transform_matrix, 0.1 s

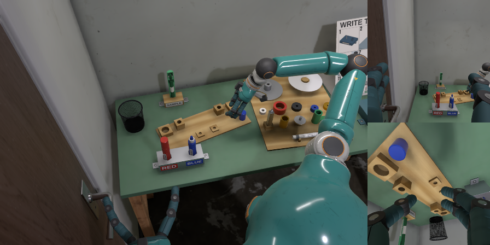R 463 -282 116, 37 27 -89, -51 86 5, 39, tips 0 -29 145, 12 28 147, -12 28 147. L 317 295 428, 77 -63 11, -63 -78 -3, 126, tips 0 75 145, 12 -74 147, -12 -74 147. Base. Camera 11 456 1068, 45 -46 -77, -76 -65 -6
right matrix: -0.774 -0.513 0.371 0.463 -0.439 0.857 0.269 -0.282 -0.456 0.045 -0.889 0.116; gripper: 0.039; thumb: 0.000 -0.029 0.145; index: 0.012 0.028 0.147; middle: -0.012 0.028 0.147
left matrix: -0.103 -0.629 0.771 0.317 0.046 -0.777 -0.628 0.295 0.994 -0.029 0.109 0.428; gripper: 0.126; thumb: 0.000 0.075 0.145; index: 0.012 -0.074 0.147; middle: -0.012 -0.074 0.147
base: 0.000 0.000 0.000

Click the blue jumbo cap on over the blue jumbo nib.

right matrix: -0.753 -0.547 0.367 0.451 -0.472 0.836 0.280 -0.325 -0.460 0.037 -0.887 0.101; gripper: 0.040; thumb: 0.000 -0.028 0.145; index: 0.012 0.029 0.147; middle: -0.012 0.028 0.146
left matrix: -0.103 -0.628 0.771 0.317 0.046 -0.777 -0.627 0.295 0.994 -0.029 0.109 0.428
